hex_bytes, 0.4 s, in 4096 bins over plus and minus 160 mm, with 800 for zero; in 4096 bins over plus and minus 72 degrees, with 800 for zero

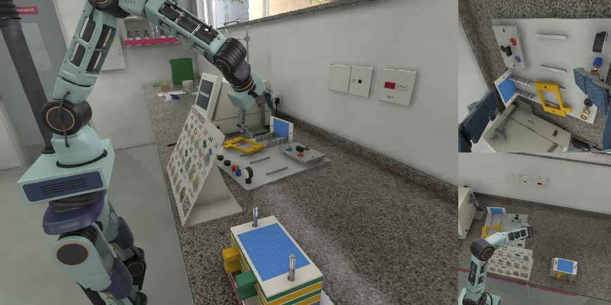R 91 257 831, 33 78 53, -66 59 -47, 118. Base. Camera 498, -3 41 91, 100 7 0

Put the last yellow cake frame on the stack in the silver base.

433733C13727828851254800800800
